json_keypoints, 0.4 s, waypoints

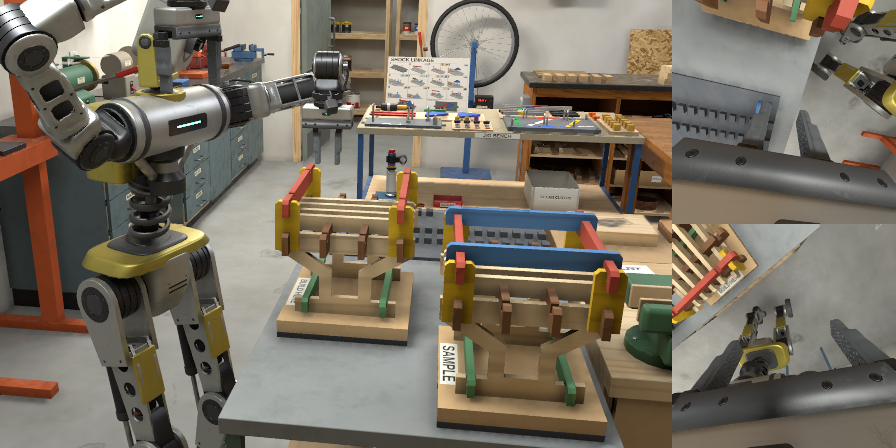R 300 -200 491, 0 0 -100, 0 -100 0, 110. L 302 249 266, 0 0 -100, -93 -38 0, 33. Base. Camera 1127 -1145 661, -47 82 -32, 87 50 1
{"right": {"points": [300.5, -199.8, 610.7, 300.5, -134.7, 490.7, 300.5, -264.7, 490.6]}, "left": {"points": [301.3, 249.3, 385.9, 277.0, 238.6, 265.9, 326.2, 258.8, 265.9]}, "base": [0.0, 0.0, 0.000]}

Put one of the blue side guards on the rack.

{"right": {"points": [300.3, -199.8, 610.7, 300.4, -134.8, 490.7, 300.3, -264.8, 490.7]}, "left": {"points": [264.7, 365.0, 305.2, 240.2, 355.6, 185.1, 289.7, 375.4, 185.3]}}
